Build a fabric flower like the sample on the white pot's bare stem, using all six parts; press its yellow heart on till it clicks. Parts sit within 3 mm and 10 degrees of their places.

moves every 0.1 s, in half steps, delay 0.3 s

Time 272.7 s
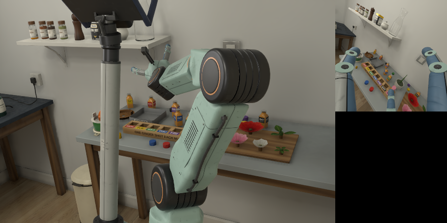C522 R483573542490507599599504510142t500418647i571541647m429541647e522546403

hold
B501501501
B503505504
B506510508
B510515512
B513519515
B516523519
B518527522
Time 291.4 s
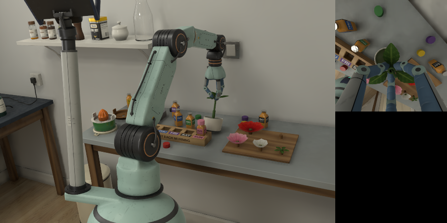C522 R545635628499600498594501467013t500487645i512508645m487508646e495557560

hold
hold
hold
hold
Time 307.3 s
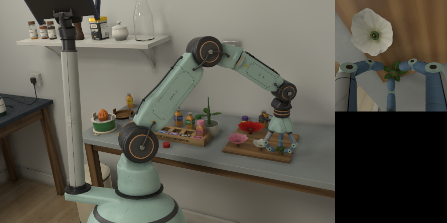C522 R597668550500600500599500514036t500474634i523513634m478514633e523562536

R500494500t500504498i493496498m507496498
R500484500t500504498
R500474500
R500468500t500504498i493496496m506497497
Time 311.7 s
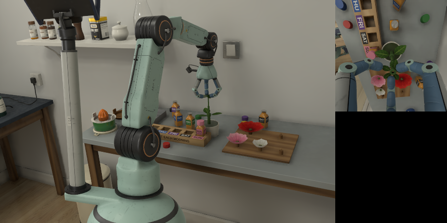C522 R534629612499600503590499544031t500472633i518510633m482510633e483543543

hold
R498514499m505498497
R498528499
R500532500t500501500m506498497
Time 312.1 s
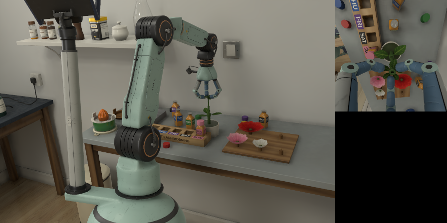C522 R534629612500600504590499544027t500477631i519508633m482509633e483543543

R500530500i493498496
R498518499t500501500m507497496
R498506499t500501500
Rt500501500i492498496
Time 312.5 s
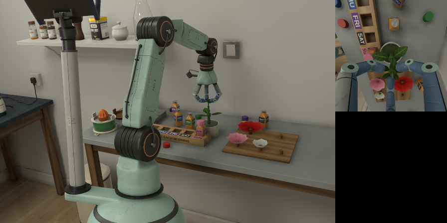C522 R534635612500600503590499544027t500477630i519509633m481509633e483544544

Rt500502500i492497496m508497496
hold
Rt500498501i496500497m504499498
Rt500491504i504505501m496504501
Rt500487504i510508502m490508502
Rt500488504i511508502m488508502
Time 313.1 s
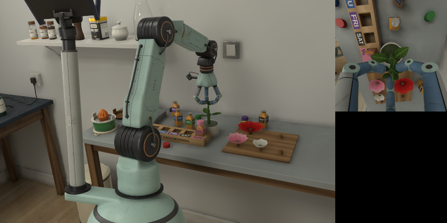C522 R534636612500600504590499544025t500480630i519509633m482509632e484544545

Rt500490503i512507502m489506502
Rt500497501i505503501m495502501
Ri501501500m499500500
R500498500t500502500
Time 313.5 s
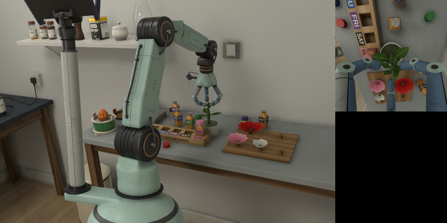C522 R533636612500600504590499544048t500467634i527516634m473516634e484544545

R500486500t500501500i499499500m501500500
R500470500
R500462500
R500460500
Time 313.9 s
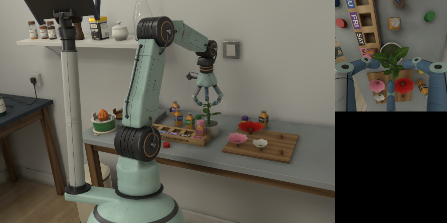C522 R533636612500600504590499544053t500466635i530518635m470517635e484544545

R502456501
R502452501
R500452500
R500458500
